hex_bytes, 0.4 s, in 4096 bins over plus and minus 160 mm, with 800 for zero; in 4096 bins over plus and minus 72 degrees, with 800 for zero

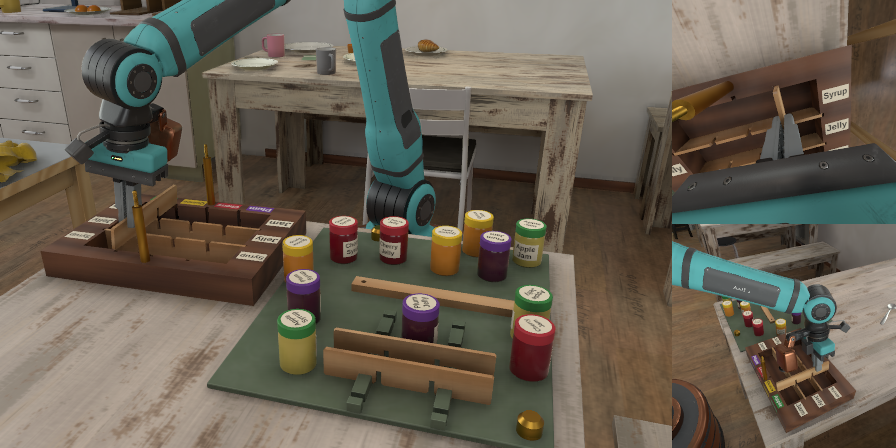R -324 387 871, -12 99 3, -96 -12 26, 4. Camera 467, 0 42 91, 100 1 0

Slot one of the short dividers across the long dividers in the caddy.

7FB7D4818800800800FED
